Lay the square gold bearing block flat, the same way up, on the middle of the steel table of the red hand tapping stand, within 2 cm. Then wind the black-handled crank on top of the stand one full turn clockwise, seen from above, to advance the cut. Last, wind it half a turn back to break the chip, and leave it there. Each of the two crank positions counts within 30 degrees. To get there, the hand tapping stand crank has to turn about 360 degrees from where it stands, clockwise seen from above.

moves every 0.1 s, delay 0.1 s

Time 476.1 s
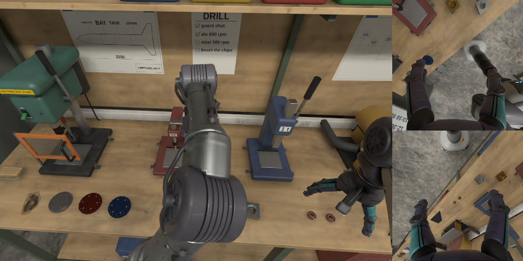C545 R561589290500600500433500575083t500450596i508549597m492549597e550574244 L499594334500600500566500425083t500550596i508451597m492451597e501562280

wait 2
L501504504
L504510509501501501500
L506517515503502502500e502503509
L508525520504502502500e502504512
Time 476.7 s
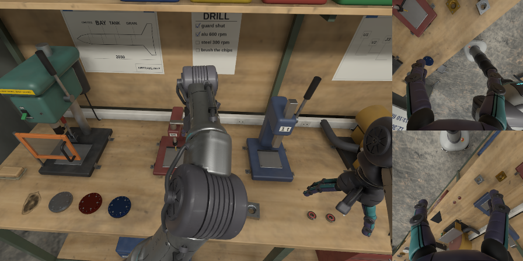C545 R561589290500600500433500575083t500450596i508549597m492549597e550574244 L500596336499600500566501425083t500550596i508451597m492451597e502562281

L511532524504502501500e504506516
L514538527505503500500e504507520
L517545528506503500500e504510522
L519552527507503499500e505513524
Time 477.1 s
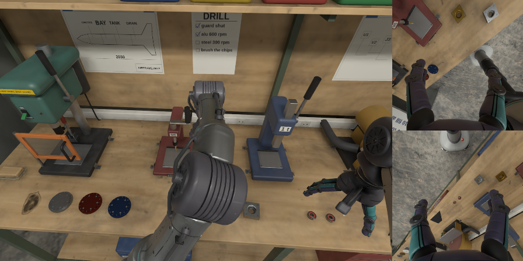C545 R561589290500600500433500575083t500450596i508549597m492549597e550574244 L505610346498600507563507423083t500550596i508451597m492451597e503565288

L520557525508503498500e505515525
L522561522508502496500e505517527
L523564518509501494500e504520528
L524564513510499492500e502523528
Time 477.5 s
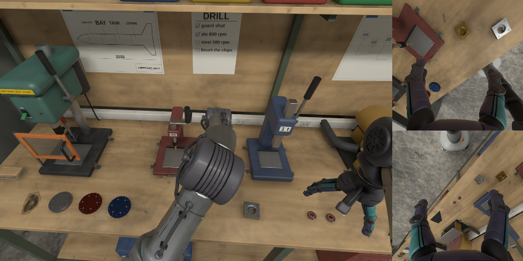C545 R561589290500600500433500575083t500450596i508549597m492549597e550574244 L514635358501598517560513421083t500550596i508451597m492451597e505572299

L523563508510498490500e500525527
L522559503510496488500e499527526
L520555499510494487500e498528524
L517548496511492487500e496529523
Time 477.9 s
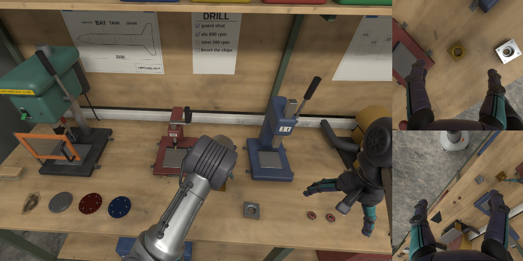C545 R561589290500600500433500575083t500450596i508549597m492549597e550574244 L524663361514594531565515425083t500550596i508451597m492451597e505583311

L513541494511489487500e493529521
L509534493511487486500e491529519
L505527493511486487500e490529517
L501520494511485488500e490527514
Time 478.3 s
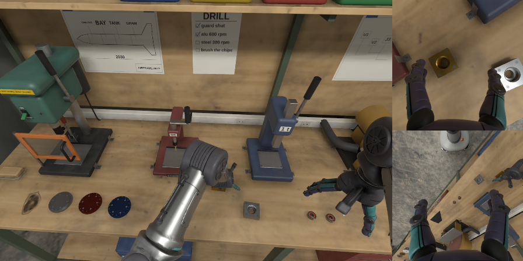C545 R561589290500600500433500575083t500450596i508549597m492549597e550574244 L531681359525584548578512439083t500550596i508451597m492451597e503595320

L496515495511484489500e490527512
L493510497511484490500e489524510
L491505498511485492500e489521508
L489502498510485494500e490517506
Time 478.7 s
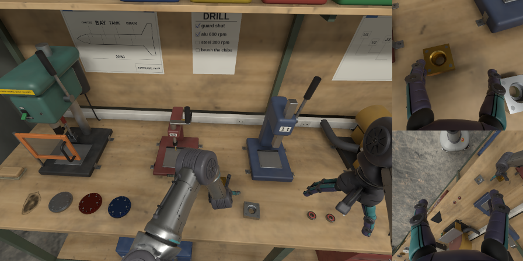C545 R561589290500600500433500575083t500450596i508549597m492549597e550574244 L530689357525570567592505461083t500550596i508451597m492451597e498607326

L488500498508486495500e490515505
L489499498507489496500e491513504
L490499499507491497500e493510503
L492498499505493498500e495508502
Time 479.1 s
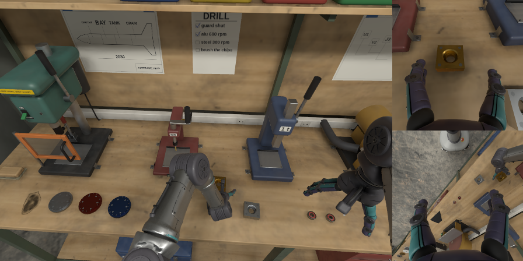C545 R561589290500600500433500575083t500450596i508549597m492549597e550575244 L525689357515559579598502481083t500550596i508451597m492451597e494614328

L495498500503496498500
L498499500501498499500
hold
hold
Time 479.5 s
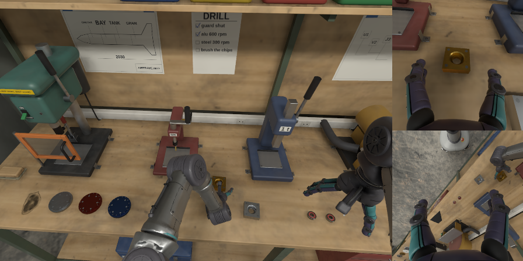C545 R561589290500600500433500575083t500450596i508549597m492549597e550574244 L522688357510555583599500488083t500550596i508451597m492451597e493616329

L500504503t500498500i500502500m500502500
L500509507t500495500i500505500m500505500
L501515513t500495500i500505500m500505500
L501520517t500493502i500505502m500505502
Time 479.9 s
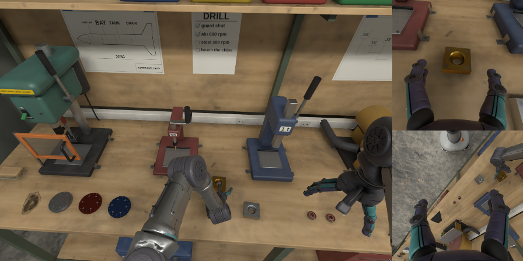C545 R561589290500600500433500575083t500450596i508549597m492549597e550574244 L522690358510555583599500488083t500548596i508453597m492453597e493617328

L501520516t500500499i500501500m500501500
L501518513t500498500i500503500m500503500
L500512507t500498499i500502499m500502499
L500507503t500497500i500503499m500503499
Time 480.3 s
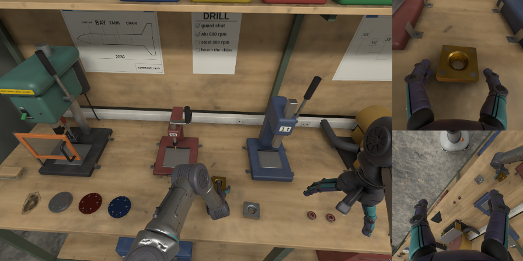C545 R561589290500600500433500575083t500450596i508549597m492549597e550574244 L523699365510555583599500488075t500544596i508457598m492457598e495625327

L500503501t500490501i500507501m500507501
Lt500475500i500519501m500519501
Lt500464494i500528499m500530499
Lt500475496i500520499m500524500
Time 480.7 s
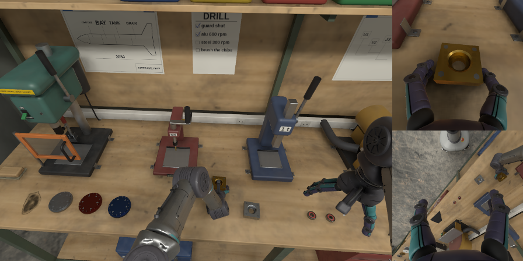C545 R561589290500600500433500575083t500450596i508549597m492549597e550574244 L523700366510554583599500488060t500534597i508465598m492460597e495627327

Lt500471492i500529496m500527498
hold
Lt500470489i500532493m500529495
Lt500469488
hold
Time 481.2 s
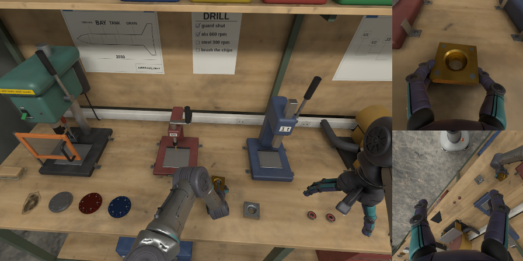C545 R561589290500600500433500575083t500450596i508549597m492549597e550574244 L523700366510554583599501488054t500530597i508465598m492464598e495626327

hold
L501496499
L500491499
L498482501
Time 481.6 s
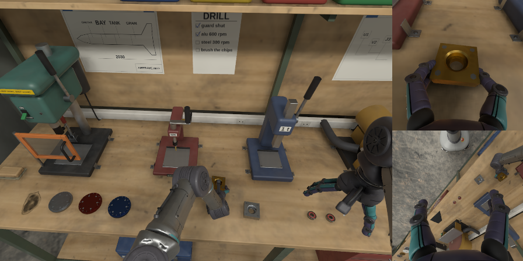C545 R561589290500600500433500575083t500450596i508549597m492549597e550574244 L523699366510555583599500488054t500531596i508466597m492465597e495626327

L495476501
L487478502500499500500
L477484505
L465491508501499500500
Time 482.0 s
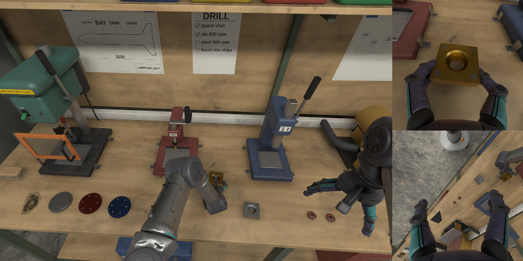C545 R560589290500600500433500575083t500450596i508549597m492549597e550574244 L519691367509555583599500489054t500531596i508466597m492465597e491618329

L457497509501498500500
L454500510500498500500
L453500510500498500500
L453500510500498500500
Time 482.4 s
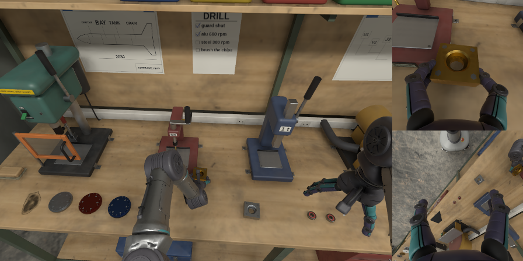C545 R561589290500600500433500575083t500450596i508549597m492549597e550574244 L500690371507555584600500491054t500531596i508466597m492466597e477615331

L454501510500498500500
L456501509
L461500508500499500500
L472500506
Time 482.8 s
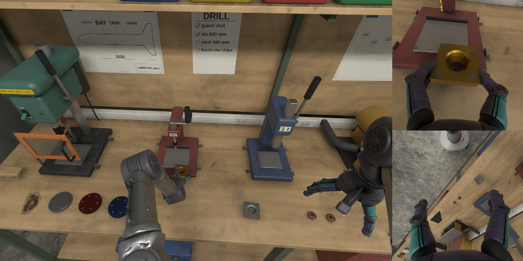C545 R561589290500600500433500575083t500450596i508549597m492549597e550574244 L480690375505555584600500494054t500531596i508466597m492466597e462615329

L483500503500499500500
L492499502
L497499501
L499499500
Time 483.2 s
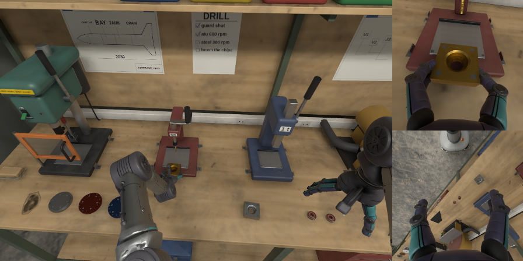C545 R561589290500600500433500575083t500450596i508549597m492549597e550574244 L473690377505555584600500495054t500531596i508466597m492466597e456615328

hold
hold
L501500504
L501500509
L501501517
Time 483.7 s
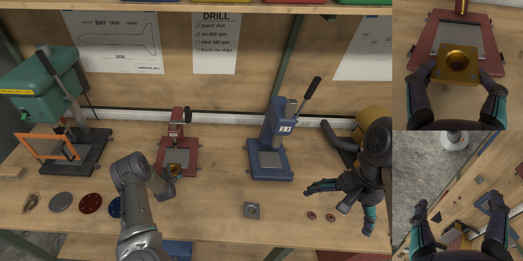C545 R561589290500600500433500575083t500450596i508549597m492549597e550574244 L473690378505555584600500495054t500531596i508466597m492466597e456615328

L502501525
L502501530
L502502531
L502503529
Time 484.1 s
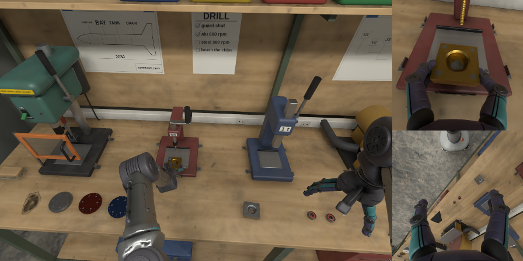C545 R561589290500600500433500575083t500450596i508549597m492549597e550574244 L474691388505555584600500495054t500531596i508466597m492466597e461618329

L502503525
L502504518m500526496
L501505511
L500504505
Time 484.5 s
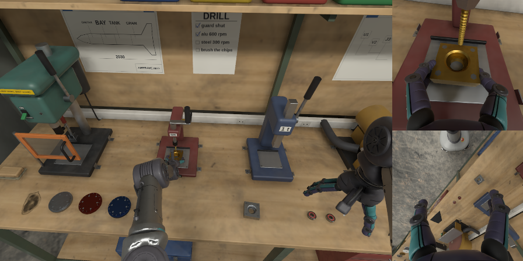C545 R561589290500600500433500575083t500450596i508549597m492549597e550574244 L475693399504555583600500495054t500531596i508466597m492466597e468625330

L500503501t500475494i500523497m500520498
L500501500t500491499i500508500m500507500
Lt500501500i500499500m500500501
Lm500499500
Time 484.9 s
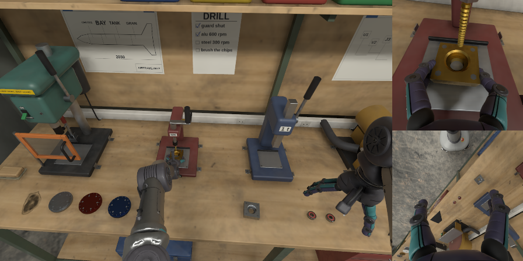C545 R561589290500600500433500575083t500450596i508549597m492549597e550574244 L475694400504555584600500495055t500531596i508466597m492465597e469628330

Li500499500
Lt500499500i500499500m500498500
Lt500502500i500497500m500496500
Lt500506500i500495500m500493500
Lt500508500m500492500
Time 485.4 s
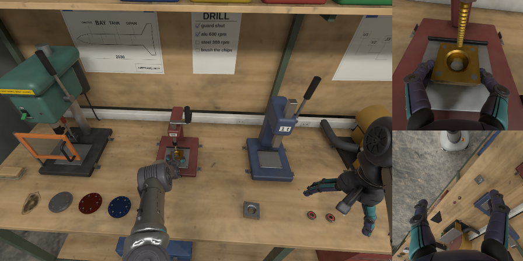C545 R561589290500600500433500575083t500450596i508549597m492549597e550574244 L475694400504555584600500495060t500535596i508463597m492464597e469628330

Lt500505500m500492500
Lt500501500i500500499
Li500501499m500495499
Li500502500
Li500501500
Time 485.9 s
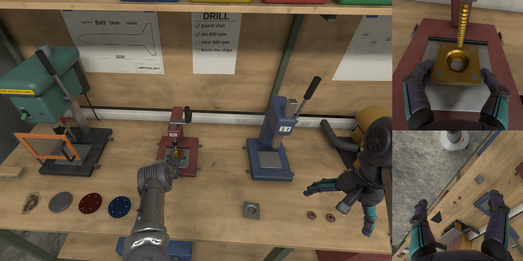C545 R561589290500600500433500575083t500450596i508549597m492549597e550574244 L475694400504555584600500495070t500540596i508461597m492456597e469628330

Lm500499499
L499500499t500504500i500496500m500496499
L499498495m500495499
L500495490t500499500i500502500m500501500
L501490481t500495500m500506501
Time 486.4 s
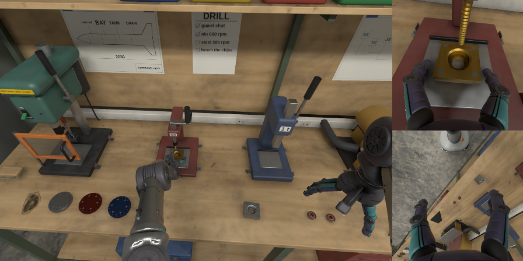C545 R561589290500600500433500575083t500450596i508549597m492549597e550574244 L475694399504555584600500495076t500543596i508458597m492452596e469627329

L502483473m500507501
L505475468501500500500i500504500m500506501
L508469468502500500500t500497500i500505500m500507500
L511464476505499500500t500494500i500507500m500509500e483471493
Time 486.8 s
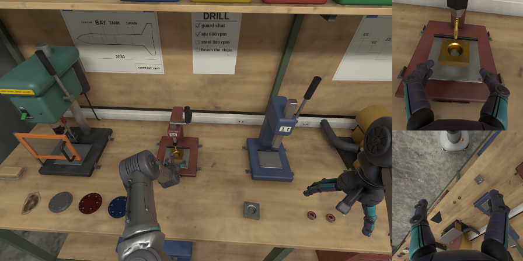C545 R561589290500600500433500575083t500450596i508549597m492549597e550574244 L476685387504554584600500495065t500538596i508463597m492460597e461615329

L512459487509499499500t500492500i500509500m500510500e492474494
L513454497513499499500t500492500i500511500m500511500e498476495
L514451504515498500500t500494500i500505500m500511500e502479496
L514451507516498500500t500495500i500505500m500505500
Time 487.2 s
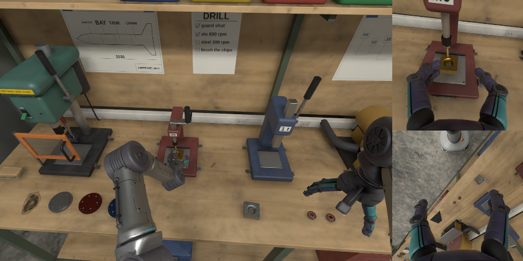C545 R561589290500600500433500575083t500450596i508549597m492549597e550575244 L482667383503540591600500497046t500530596i508473597m492471597e456603326

L514451507517498499500t500494500i500504500m500505500
L513451507516498499500t500501500i500505500m500504500
L512452507515498500500t500487497i500514497m500515497
L510454507512499500500t500498500i500501500m500501500
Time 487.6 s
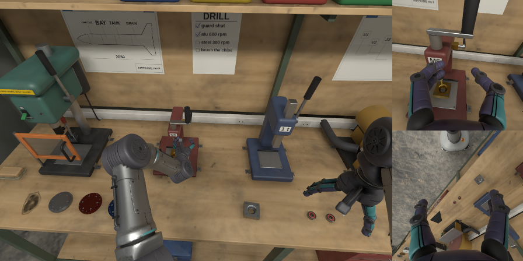C545 R561589290500600500433500575083t500450596i508549597m492549597e550574244 L487645386500517598600500500036t500526596i508478597m492478597e458595325

L507459507508500499500
L503471506504500500500i500494501
L500483504
L500491502
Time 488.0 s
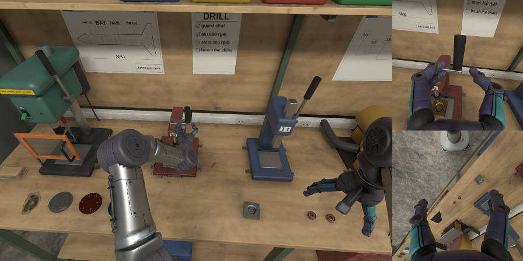C545 R561589290500600500433500575083t500450596i508549597m492549597e550574244 L490630389499507600600500501033t500523596i508479597m492479597e459588322

L500496500
hold
hold
hold
L501500514t500499500i500501500m500501500
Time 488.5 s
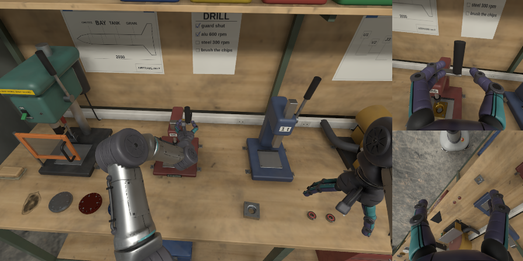C545 R561589290500600500433500575083t500450596i508549597m492549597e550574244 L490628389499507600600500501034t500523596i508478597m492478597e459586321

L502499528t500498500i500502500m500502500
L501500532i500501500m500501500
L500500531t500489497i500508498m500508498
L500500527t500498500i500501500m500502500
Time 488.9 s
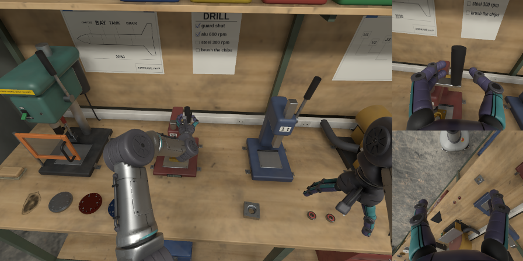C545 R561589290500600500433500575083t500450596i508549597m492549597e550574244 L490628399499507600600500501031t500522596i508479597m492479597e462590323

L499499519t500495499i500503500m500504500
L493499500t500503501i500499501m500499501
L486499482
L486500474
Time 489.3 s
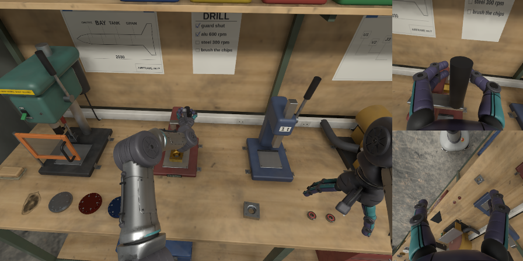C545 R560589290500600500433500575083t500450596i508549597m492549597e550574244 L489628406499507600600500501023t500517595i508482596m492483597e464593325

L487500474
L486500476t500494499
L484500478t500491499e489488489
L481501481t500489499e496485489
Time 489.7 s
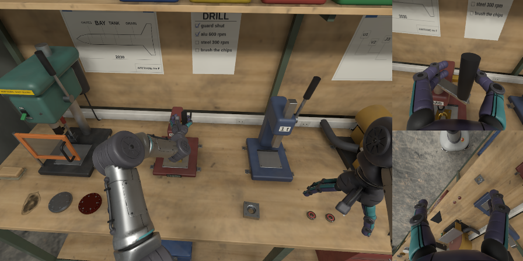C545 R560589290500600500433500575083t500450596i508549597m492549597e550574244 L483628395500507600600500500033t500526597i508481597m492482597e455589321

L479500484t500489498e499484490
L477499488t500490498e500486491
L476499492t500492498e501489492
L476500497t500493498e502492494
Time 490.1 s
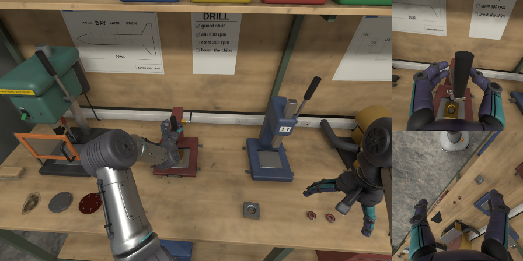C545 R560589290500600500433500575083t500450596i508549597m492549597e550574244 L475628389500507600600500500026t500520596i508481597m492482597e454583316

L476500501e502494497
L476499505e503497500
L477500509e504500502
L480500514t500496499e505503504
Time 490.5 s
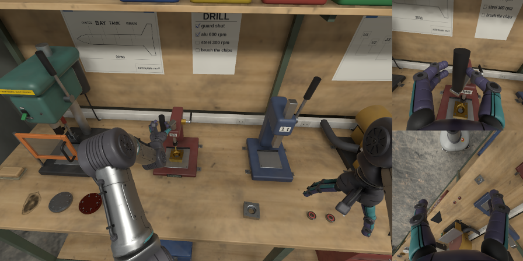C545 R561589290500600500433500575083t500450596i508549597m492549597e550574244 L465628389499507600600500500024t500517595i508481597m492482597e455580315

L483499517t500497500e506506506
L486499519t500498500e507508508
L492500519t500499500e510508510
L510500511t500499500e518503509
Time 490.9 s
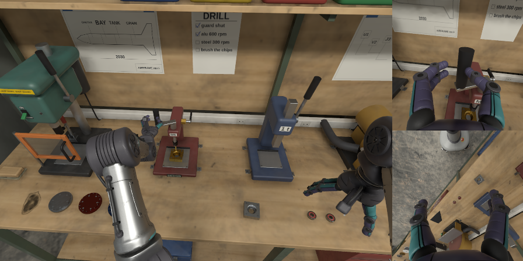C545 R561588290500600500433500575083t500450596i508549597m492549597e550575244 L457628396499507600600500501023t500516595i508481597m492482597e458582317

L525500504t500500501e521499506
L520500510t500503501e514504506
L507500520
L504499525t500503500i500504499
